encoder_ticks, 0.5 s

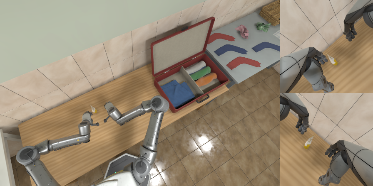R joints 92 68 -109 131 38 -57 99, 596 -180 214, 0 0 -100, 99 12 0, 74, tips 11 6 134, 25 96 135, 7 96 135, -11 97 132. L joints 88 40 -93 121 45 -76 103, 596 -11 213, 0 0 -100, -99 13 0, 74, tips 11 -6 134, 24 -96 135, 7 -96 135, -11 -96 131. Torso joints 743. Base. Camera 150 -228 1459, 35 -19 -92, -47 -89 1
3095,2818,808,3541,2477,1402,3169,74,11,6,134,25,96,135,7,96,135,-11,97,132,3046,2504,994,3430,2561,1182,3224,74,11,-6,134,24,-96,135,7,-96,135,-11,-96,131,743,0,0,2048

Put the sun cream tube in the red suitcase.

3095,2818,808,3542,2476,1402,3169,74,11,6,134,25,96,135,7,96,136,-11,97,132,3046,2503,994,3430,2561,1181,3224,74,11,-6,134,25,-96,135,7,-96,135,-11,-97,132,743,7,71,2048
